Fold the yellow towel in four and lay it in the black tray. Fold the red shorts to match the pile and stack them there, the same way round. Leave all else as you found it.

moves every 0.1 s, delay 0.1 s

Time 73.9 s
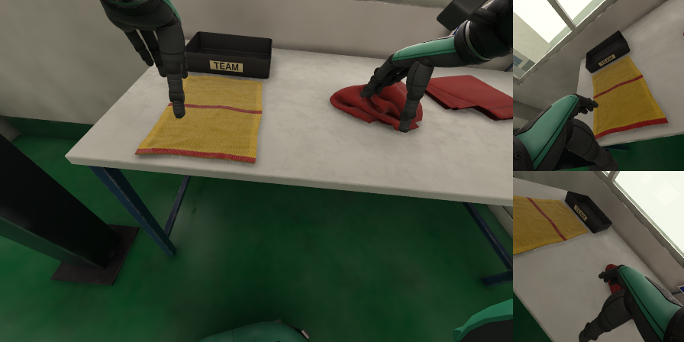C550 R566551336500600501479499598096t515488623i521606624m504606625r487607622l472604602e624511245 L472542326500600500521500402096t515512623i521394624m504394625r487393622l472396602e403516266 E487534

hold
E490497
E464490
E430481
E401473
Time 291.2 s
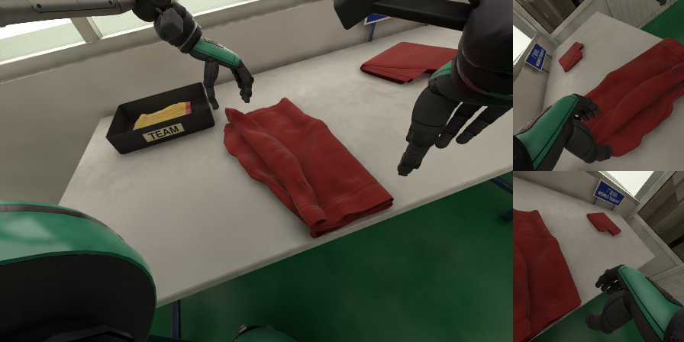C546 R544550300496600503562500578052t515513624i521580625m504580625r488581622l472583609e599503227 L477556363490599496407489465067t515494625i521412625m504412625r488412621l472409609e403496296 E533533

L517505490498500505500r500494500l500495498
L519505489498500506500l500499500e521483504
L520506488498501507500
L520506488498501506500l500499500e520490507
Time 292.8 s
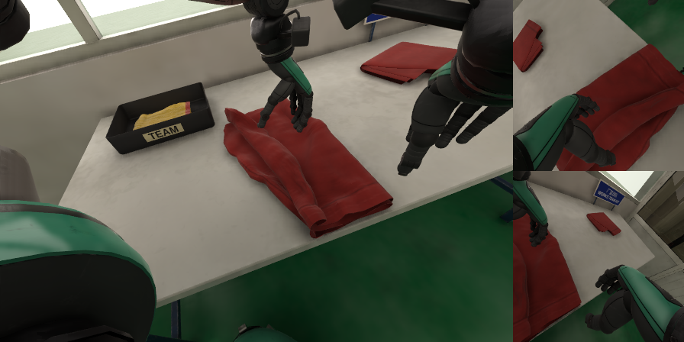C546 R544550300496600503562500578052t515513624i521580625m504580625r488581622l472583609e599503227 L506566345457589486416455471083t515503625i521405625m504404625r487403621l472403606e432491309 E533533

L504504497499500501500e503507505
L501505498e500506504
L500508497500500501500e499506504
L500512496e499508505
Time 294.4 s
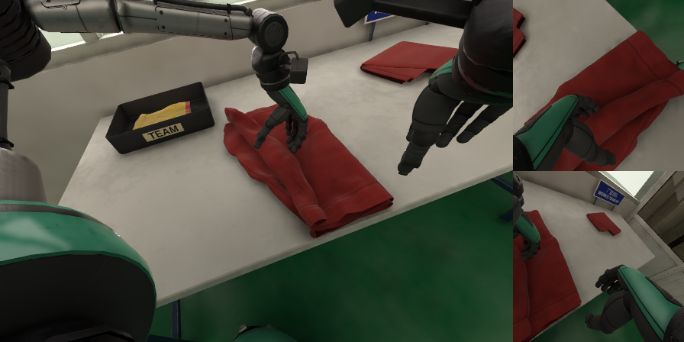C546 R544550300496600503562500578052t515513624i521580625m504580625r488581622l472583609e599503227 L500575339453587484418450472083t515503625i521405625m504404625r487403621l472403606e428499313 E533533

L487498495
L488496496500500499500
L488494496
L489493496500500499500
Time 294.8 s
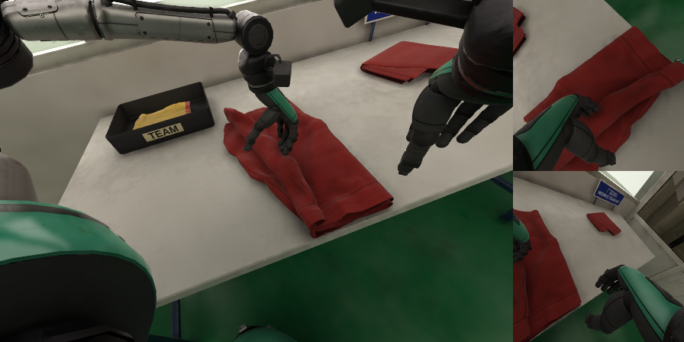C546 R544550300496600503562500578052t515513624i521580625m504580625r488581622l472583609e599503227 L495574337454587484417451472083t515503625i521405625m504404625r487403621l472403606e421500311 E533533

L489492496500500499500
L489492496500500499500
L488494496500500498500
L488497496501500498500
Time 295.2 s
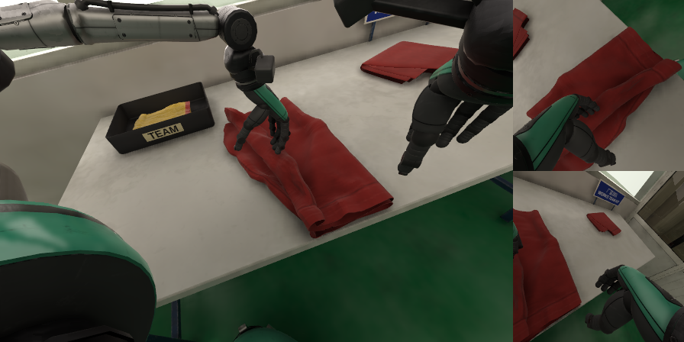C546 R544550300496600503562500578052t515513624i521580625m504580625r488581622l472583609e599503227 L491571336455588485417452472083t515503625i521405625m504404625r487403621l472403606e415501309 E533533

L487499496501500497500
L487500495501500497500
L487500495501500497500
L487500495501501497500
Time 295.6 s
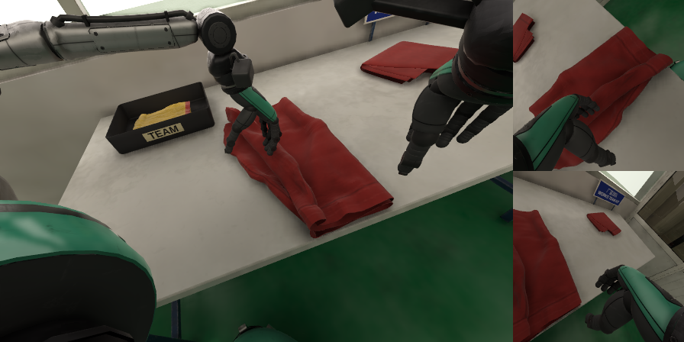C546 R544550300496600503562500578052t515513624i521580625m504580625r488581622l472583609e599503227 L485571334459590486415457471083t515503625i521405625m504404625r487403621l472403606e407506306 E533533

L487500496501500497500
L487500496501500497500
L487500495501500497500
L488501495501500497500
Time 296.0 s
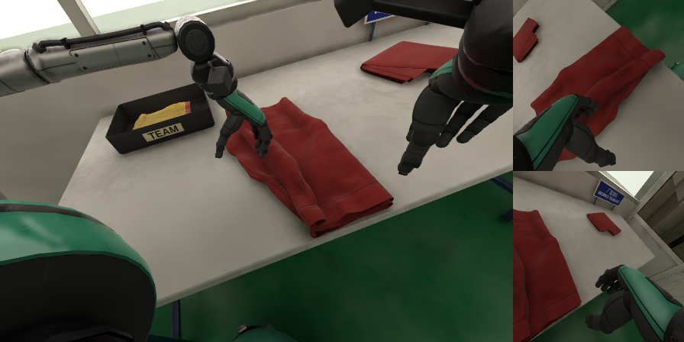C546 R544550300496600503562500578052t515513624i521580625m504580625r488581622l472583609e599503227 L480571333463592487413461470083t515503625i521405625m504404625r487403621l472403606e399513302 E533533

L488503495501500497500
L488505496501501497500
L488505496501501497500
L489506496501500497500
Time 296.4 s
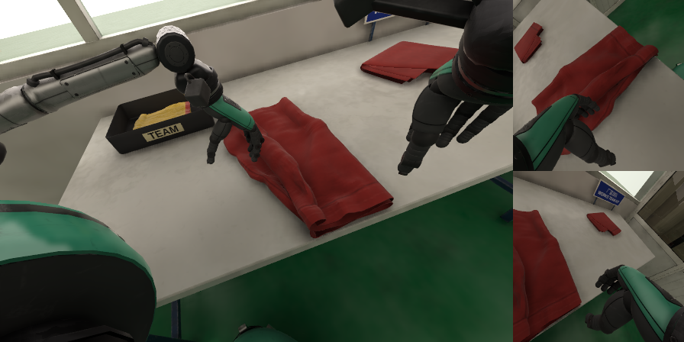C546 R544550300496600503562500578052t515513624i521580625m504580625r488581622l472583609e599503227 L475573332468594489411466470083t515503625i521405625m504404625r487403621l472403606e393525298 E533533

L489506495501500497500
L489506495501500497500
L488503496501500497500
L488502496501500497500
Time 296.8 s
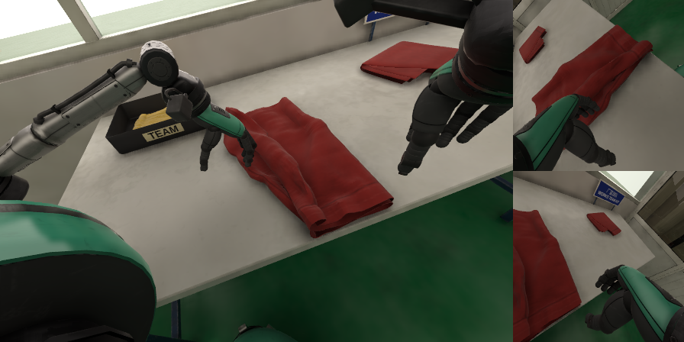C546 R544550300496600503562500578052t515513624i521580625m504580625r488581622l472583609e599503227 L470575330473596491409471469083t515503625i521405625m504404625r487403621l472403606e389544292 E533533

L487500495
L486500495500500499500
L486500495
L486500495500500499500
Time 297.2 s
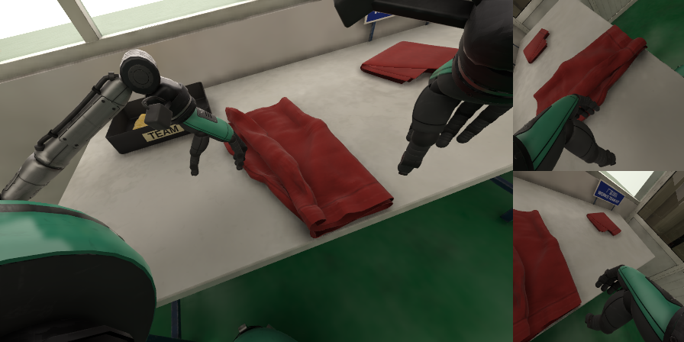C546 R544550300496600503562500578052t515513624i521580625m504580625r488581622l472583609e599503227 L465575328475597491409474469083t515503625i521405625m504404625r487403621l472403606e388553288 E533533

L487499496
L488499496500501499500
L490499496501501499500
L491499496501500499500
